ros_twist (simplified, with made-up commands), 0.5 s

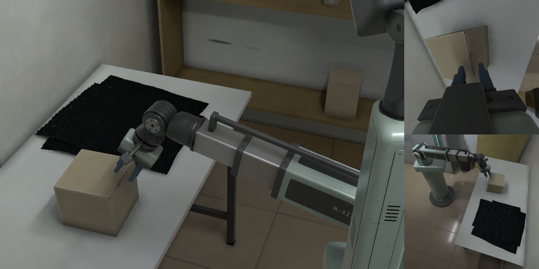R 299 720 920, 11 47 -87, -18 -85 -49, 33. Camera -826 400 1922, 79 9 -61, 9 -100 -2

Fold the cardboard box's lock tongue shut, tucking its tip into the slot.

twist: {linear: {x: -0.014, y: -0.063, z: 0.100}, angular: {x: -0.11, y: 0.03, z: 0.00}}
gripper: {position: 0.062}
